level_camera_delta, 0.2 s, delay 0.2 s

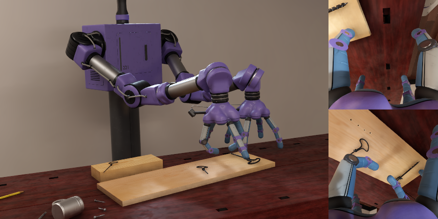R 200 425 1470, 7 100 -2, 93 -5 37, 40, tips 0 -30 163, 145 0 158, 0 30 163, -146 0 158. L 348 451 1692, 3 100 5, -88 0 48, 195, tips 0 110 179, 110 0 178, 0 -110 179, -110 0 179. Camera 490, -1 18 98, 100 3 0

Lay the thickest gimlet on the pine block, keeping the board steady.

R577508529493482501499t500500500i500500500m500500500r500500500 L500504503503500499500i492500503
